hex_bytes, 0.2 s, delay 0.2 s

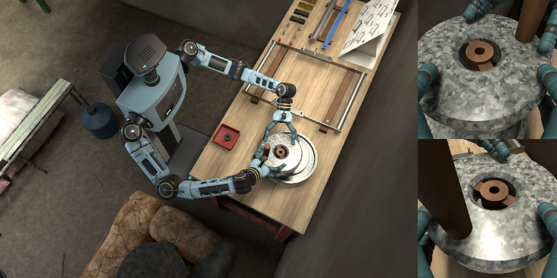R 132 1313 480, 59 52 62, 72 3 -70, 104, tips 19 -60 131, 19 60 131, -19 80 122, -19 -67 129. L 177 1312 571, -15 52 -84, -98 -1 17, 103, tips 19 60 131, 19 -60 131, -19 -81 122, -19 66 129. Base. Camera 2278, -10 91 41, 99 11 0

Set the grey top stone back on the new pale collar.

7F08308A18008008001208008008008008008008008008008008008007807967E380080080012F800800800800800800800800800800800800800800800
